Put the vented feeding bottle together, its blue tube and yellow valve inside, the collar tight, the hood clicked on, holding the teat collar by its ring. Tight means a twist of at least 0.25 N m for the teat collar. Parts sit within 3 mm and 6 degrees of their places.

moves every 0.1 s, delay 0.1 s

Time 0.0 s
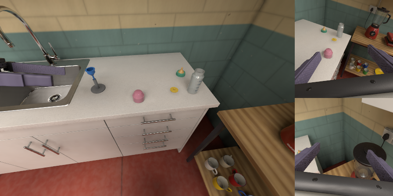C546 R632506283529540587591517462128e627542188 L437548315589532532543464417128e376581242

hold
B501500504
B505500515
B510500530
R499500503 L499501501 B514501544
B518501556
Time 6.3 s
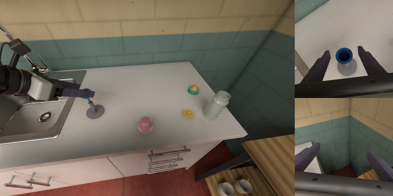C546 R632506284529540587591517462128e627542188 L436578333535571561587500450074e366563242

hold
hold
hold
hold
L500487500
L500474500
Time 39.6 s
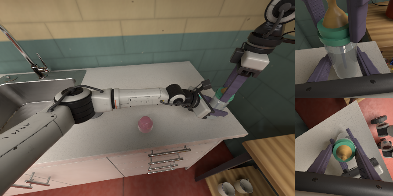C546 R573579328500600500450500413061e620519270 L581601330588546516518500402059e449561300

R501501500500478500500
R500500500500458500500
R500499500500449500500
R500499501501447500500
R500500500501447500500e500501500
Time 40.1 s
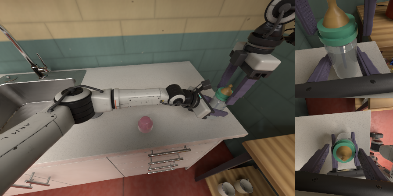C546 R573579328500600500502500400078e620521271 L581601330588545516518500402059e449562300

R500500500500448500500
R500500500500448500500
R500500500500448500500
R500500500500448500500
R500500500501447500500e500500500
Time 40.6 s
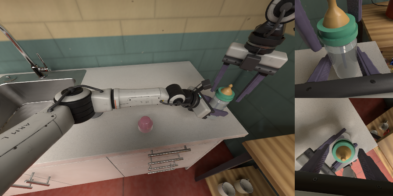C546 R573579328500600500586500449078e621523271 L581601330588545516518500402059e449561300

R500500500500447500500
R500500500500448500500
R500501500500448500500
R500500500500448500500
R500500500500447500500
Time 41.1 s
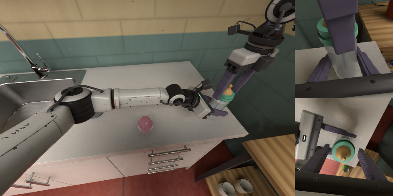C546 R573579328500600500589500546078e621524272 L581601330588545516518500402059e449561300

R500500500500447500500e500500500
R500500500500448500500
R500500500500448500500
R500500500500448500500
R500500500500448500500
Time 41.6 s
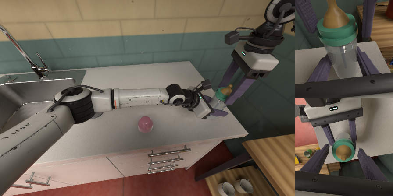C546 R573579328500600500508500600078e621526272 L581601330588545516518500402059e449561300

R500500500500447500500e500500500
R500500500500447500500
R500500500500448500500
R500501500500448500500
R500500500500448500500
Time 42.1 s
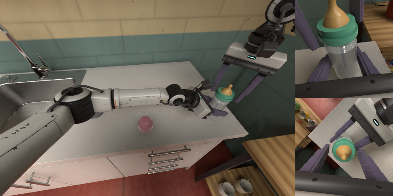C546 R573579328500600500419500559078e621527272 L581601330588545516518500402059e449562300

R500500500500448499500e499499501
R500500500500447499500
R500500500500451500500
R500500500500470500500
hold
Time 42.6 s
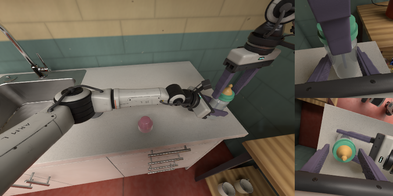C546 R573579328500600500406500465078e621528273 L581601330588545516518500402059e449561300

hold
R500500500500500500500
hold
hold
R500500500500500500473
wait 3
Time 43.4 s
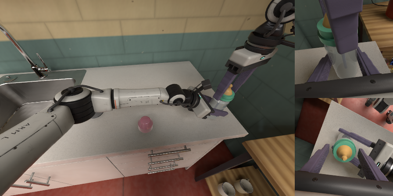C546 R573579329500600500410500457078e621528273 L581601330588545516518500402059e449561300

hold
hold
hold
hold
R501501500500523500500
R501501500500545500500
